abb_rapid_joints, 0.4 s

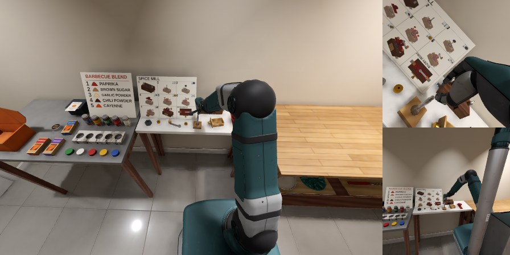R joints -10 32 105 -9 0, 690 131 147, 26 5 -96, 95 17 27, 16, tips 15 25 124, 15 68 125, 6 44 74. Torso joints 658. Base. Head 0 49. Camera 18 173 747, 66 0 -75, 0 -100 0
MoveAbsJ [-10.4,31.6,105.4,-9.3,0.1], vmax, fine, tool0;
g_MoveTo 16.4;
Set_thumb [15.0,24.6,124.2];
Set_index [15.3,68.3,124.9];
Set_middle [6.2,43.8,74.0];
Set_torso [657.7];
Set_base [0.0,0.0,0.0];
Set_head [0.1,49.0];

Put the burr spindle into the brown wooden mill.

MoveAbsJ [-9.8,37.8,100.5,-6.3,-0.2], vmax, fine, tool0;
g_MoveTo 16.2;
Set_thumb [14.8,24.5,124.2];
Set_index [14.5,68.3,125.5];
Set_middle [6.1,43.8,74.0];
Set_head [0.1,48.9];
